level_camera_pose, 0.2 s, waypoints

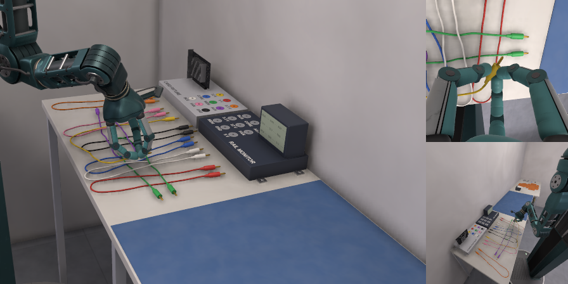R -133 600 1108, 30 95 -10, 0 -10 -99, 6, tips 0 -18 151, 7 4 147, -7 4 147. Base. Camera 677, 3 45 89, 100 -6 0
R467650527530595490500490401006t500500500i500500500m500500500 B500500500

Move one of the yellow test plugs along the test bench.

R460655520529594486500485401000t500514493i490494493m509494494
